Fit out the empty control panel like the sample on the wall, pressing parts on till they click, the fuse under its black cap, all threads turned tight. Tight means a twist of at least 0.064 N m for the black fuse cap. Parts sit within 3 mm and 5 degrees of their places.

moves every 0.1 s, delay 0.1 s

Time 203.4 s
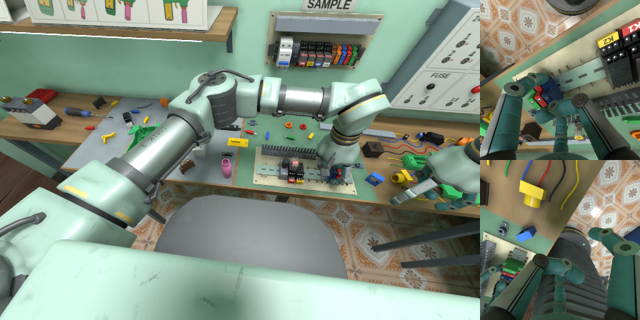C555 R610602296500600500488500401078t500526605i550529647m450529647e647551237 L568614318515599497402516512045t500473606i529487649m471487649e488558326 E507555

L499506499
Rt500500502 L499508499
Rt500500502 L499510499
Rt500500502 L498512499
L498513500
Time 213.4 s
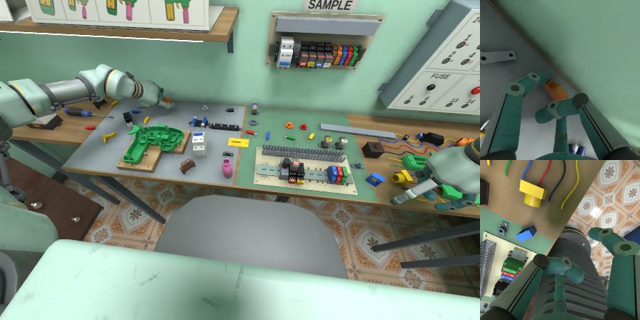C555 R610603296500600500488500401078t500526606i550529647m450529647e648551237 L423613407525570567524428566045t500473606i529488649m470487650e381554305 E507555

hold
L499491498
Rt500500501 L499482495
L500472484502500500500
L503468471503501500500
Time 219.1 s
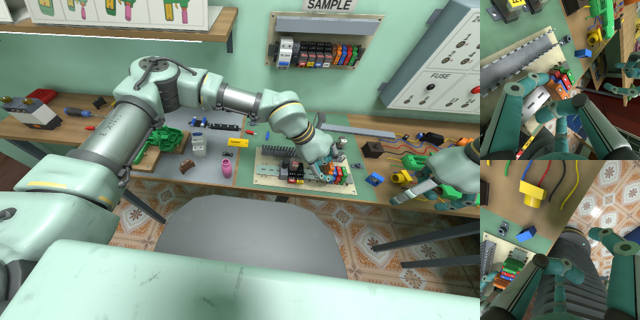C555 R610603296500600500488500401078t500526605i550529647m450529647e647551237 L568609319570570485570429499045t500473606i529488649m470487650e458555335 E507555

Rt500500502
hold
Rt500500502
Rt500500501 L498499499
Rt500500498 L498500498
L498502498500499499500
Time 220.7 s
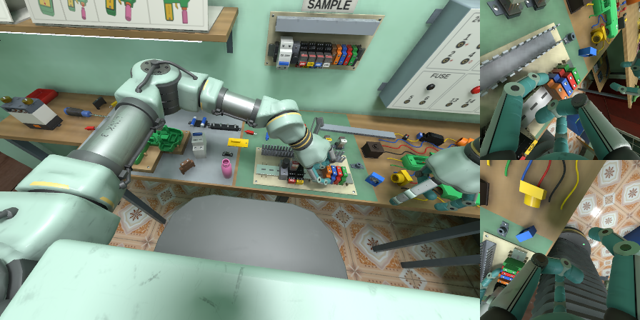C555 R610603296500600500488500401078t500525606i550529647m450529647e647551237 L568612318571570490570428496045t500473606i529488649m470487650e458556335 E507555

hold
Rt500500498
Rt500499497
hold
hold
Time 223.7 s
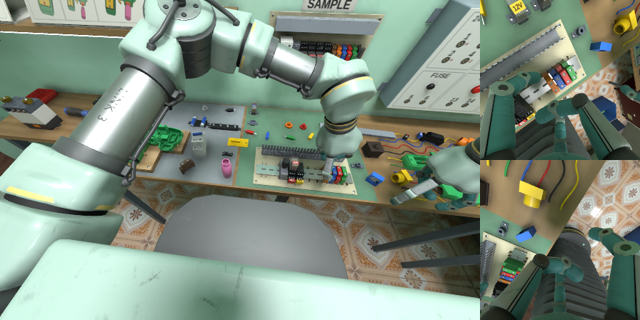C555 R610603296500600500487500401078t500526607i550529647m450529647e647551237 L568603318531595497594469489060t500473606i538479647m462479647e482529325 E507555

hold
hold
hold
hold
Rt500500501
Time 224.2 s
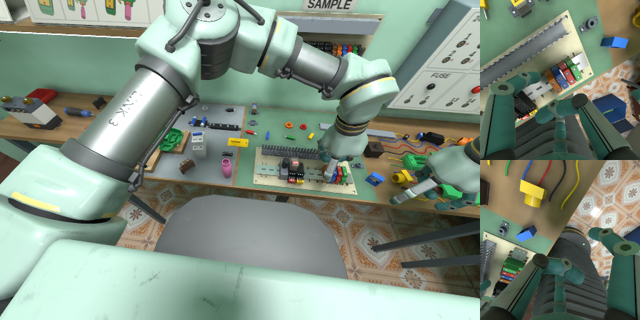C555 R610602296500600500488500401078t500526605i550529647m450529647e647551237 L568605318521598498597479489060t500473606i538479647m462479647e488528322 E507555

hold
Rt500500502 Li486507500m514507500
Li491505503m510505503
Rt500500502 Li491505503m510505503
Li489506501m511506501
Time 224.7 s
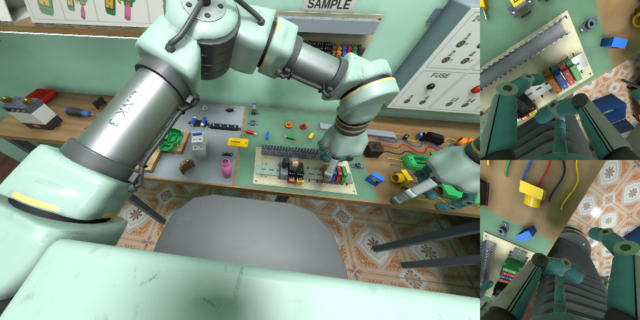C555 R610602296500600500488500401078t500526607i550529647m450529647e647551237 L568605318521598498597478489047t500473606i529483649m471483649e488528322 E507555

Rt500500498 Li486508499m514508499
Rt500500497 Li485508497m515508497
Li488507497m511506497
Li493504498
hold
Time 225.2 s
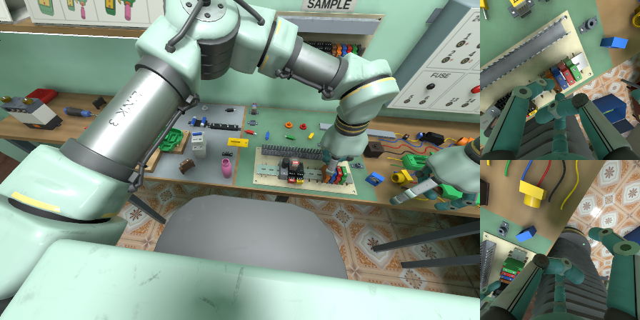C555 R610602296500600500488500401078t500526605i550529647m450529647e647551237 L568605318521598498597478489021t500473606i512493647m488493647e488528322 E507555

hold
Rt500500501
hold
hold
Rt500500502 Lt500500499
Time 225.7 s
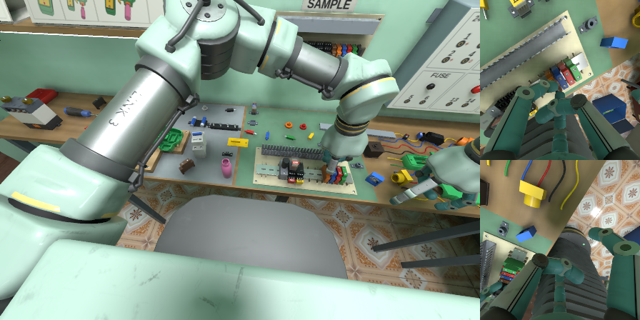C555 R610602296500600500488500401078t500526606i550529647m450529647e647551237 L568605318521598498597478489018t500473606i510494647m489494647e488528322 E507555

L499500499t500500498
Rt500500502 L499502499
L499505499
Rt500500498 L499506500t500500501
Rt500500497 L498506499
L498508499m501499501
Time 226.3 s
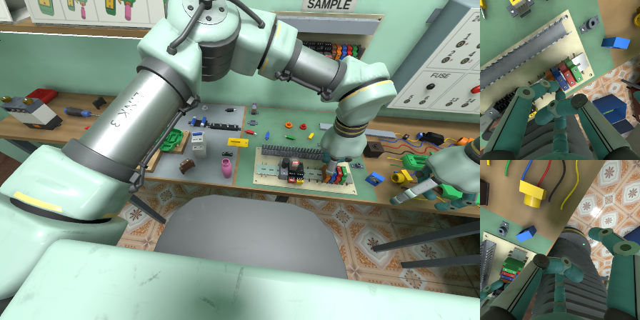C555 R610602296500600500488500401078t500526606i550529647m450529647e647551237 L569606318522598498597478489017t500473605i510496646m489496646e488529322 E507555

L499510499t500500501i500497501
L499511500i500494502m502495502
L500513500t500500499i500491503m502492503
L499515500t500500498i501488504m502490504
Rt500500501 L499499500i501486504m501487504
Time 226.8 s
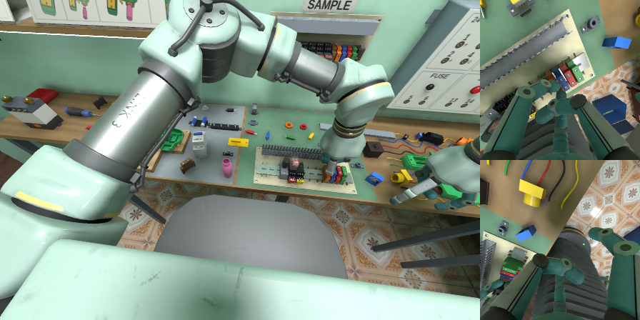C554 R610602297500600500488500401078t500526605i550529647m450529647e647551238 L569607318522597498597478489015t500473605i510496645m491497646e489530323 E507555

hold
Rt500500502
L498503499t500500501i503506499m495503498
Rt500500502 Lt500500502i505512498m492507498
Rt500500501 Li506515497m489509498
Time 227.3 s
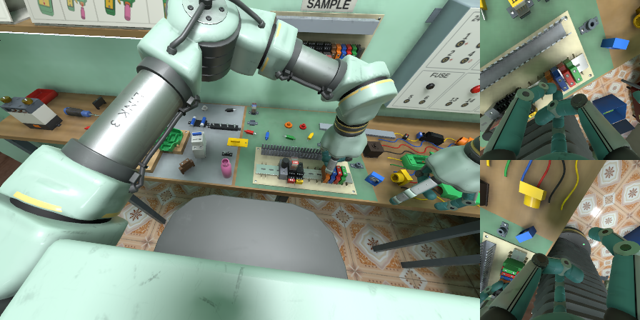C555 R610602296500600500488500401078t500526607i550529647m450529647e647551237 L568606318521598498597479489017t500473605i509494646m490494646e488529322 E507555

Rt500500498 Li510494500m490494500
Rt500500497 Li510484503m487485504
Lt500500498i510481504m488474505
Li512474505m488474505
Li512473503m488473503
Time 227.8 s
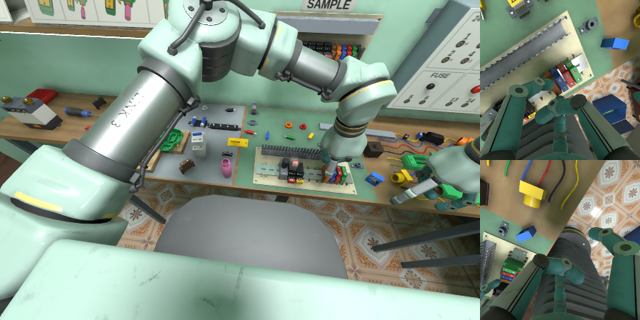C555 R610602296500600500488500401078t500526605i550529647m450529647e647551237 L569606318522598498597478488032t500473605i518488646m481487647e488529322 E507555

Li512473502m483483501
Rt500500501 Li516481501m482497499
L499498499t500500501i518500499m482504498
Lt500500502i519506499m486505498
Rt500500502 Li516507498m492503498
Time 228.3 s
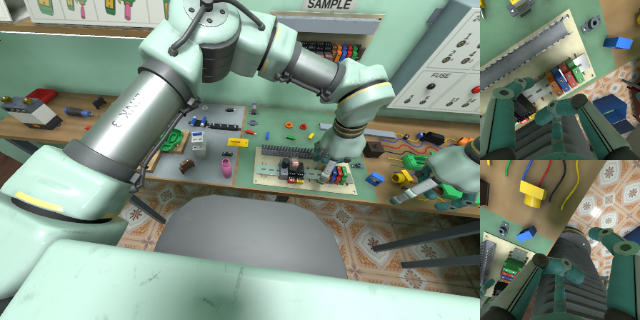C555 R610602296500600500488500401078t500526605i550529647m450529647e647551237 L568607318521598498597478489073t500473604i538465649m456468649e488529322 E507555

hold
Rt500500502 Li504502498m498501499
hold
Rt500500498
Rt500500497 L498493499
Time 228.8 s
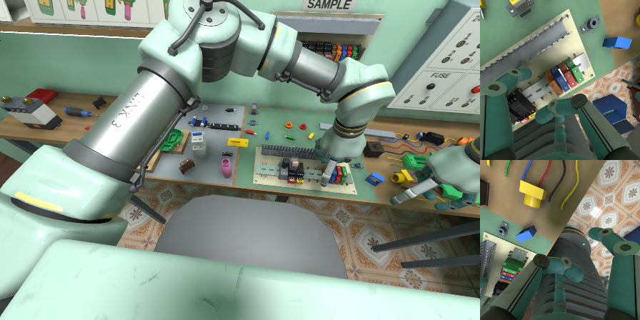C555 R610602296500600500488500401078t500526607i550529647m450529647e647551237 L568607318521598498597478489079t500473606i550471646m450471647e488529322 E507555

L496483499
L482476502500499500500
L460475507500497499500t500500499
L439480512500495498500t500500497
Rt500500501 L426486516501494497500t500501496
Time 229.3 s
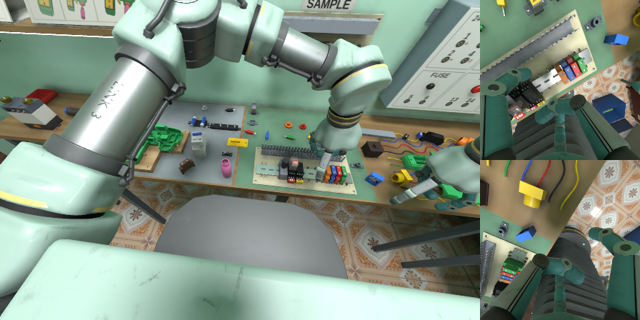C555 R609603296500600500488500401078t500526605i550529647m450529647e646551237 L557599320523597499597477492079t500473605i550471646m450471647e475522325 E507555

L422491518501494496500
L421493520501494496500
Rt500500502 L422495522501493496500
L423495524502492495500
Rt500500502 L423496525502492495500t500500501
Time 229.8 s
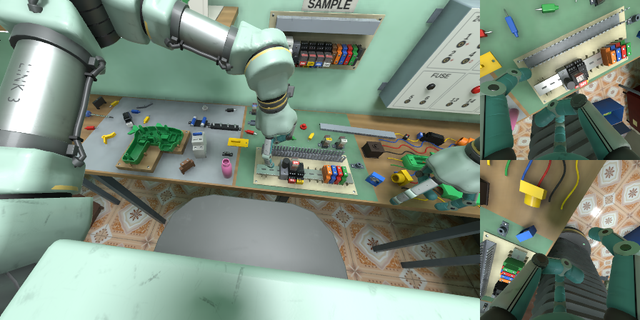C555 R610602296500600500488500401078t500526607i550529647m450529647e647551237 L523596330530595504596470501079t500474602i550471646m450471647e438519328 E507555

L422496525502492494500e417508482
Rt500500498 L422497524502492494500e417511475
Rt500500497 L423497524502491493500t500499502e420513468
L423496524502491493500e424519463
L423495524502491493500t500499502
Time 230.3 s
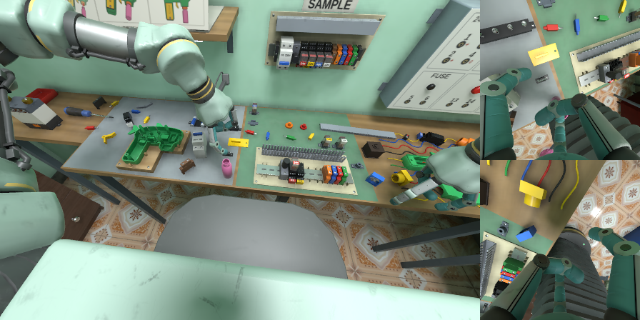C555 R610602296500600500488500401078t500526605i550529647m450529647e647551237 L489594342539592511591460512079t500473604i550471646m450471647e400524315 E507555

L423496524501491493500t500500502
L423497524501491492500
L423498524501491492500t500500498
Rt500500501 L423498524501491492500t500500497
L423497524501492493500e469521461
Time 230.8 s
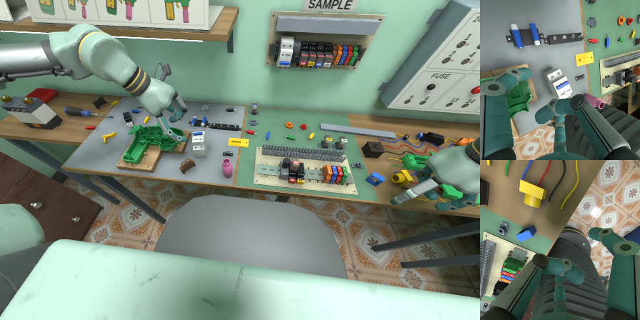C555 R610602296500600500488500401078t500526605i550529647m450529647e648551237 L454593353548586519582449524079t500473604i550471646m450471647e374537295 E507555

Rt500500502 L424496524501492493500e476517466
L424496525501492493500e483515474
Rt500500502 L424497524500493492500t500500501e488514481
Rt500500501 L423500524501493493500e493510489
Rt500500498 L424503523502493493500t500500502
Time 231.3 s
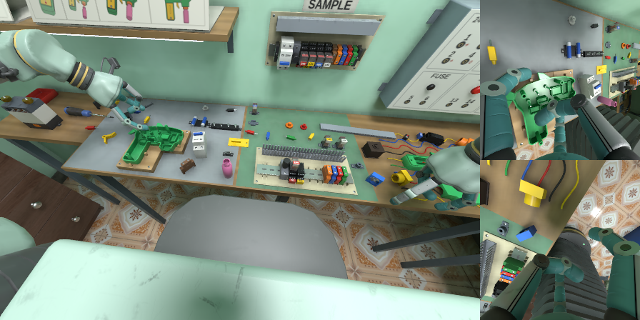C555 R610602296500600500488500401078t500526608i550529647m450529647e648551237 L424592363555580525573440532079t500473603i550471646m450471647e367544284 E507555

L427510524503493494500
L433517524503495495500t500500502
Rt500499499 L444522525503496497500
L458524524
L473523520t500500498
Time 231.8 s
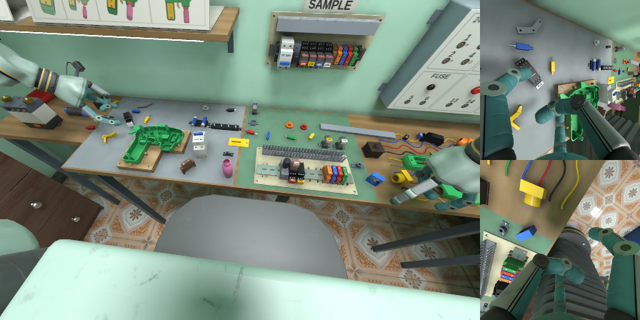C555 R610602296500600500488500401078t500525605i550529647m450529647e648551237 L392600376559574532565433536079t500473606i550471646m450471647e369549288 E507555

L486518514t500500497
L495512507
Rt500501501
hold
Rt500501502 Lt500500501
